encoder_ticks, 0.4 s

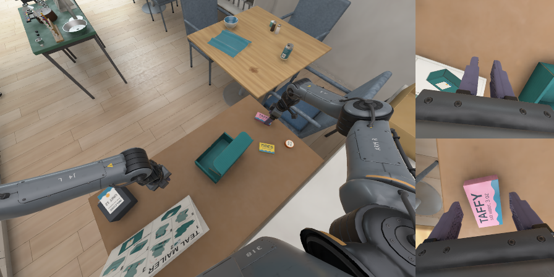R joints 70 60 -102 51 -53 16 53, 495 -597 47, 12 9 -99, -55 83 1, 78. L joints 98 24 -124 115 -58 -6 19, 382 120 130, 0 0 -100, 38 -92 0, 23. Torso joints 476. Base. Camera 215 -26 807, 38 -18 -91, -42 -91 0
2841,2727,883,2625,1443,2228,2649,78,3165,2321,632,3353,1383,1985,2267,23,476,0,0,2048

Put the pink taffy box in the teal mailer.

2795,2685,882,2559,1482,2252,2644,78,3165,2321,632,3352,1383,1985,2267,23,476,0,0,2048
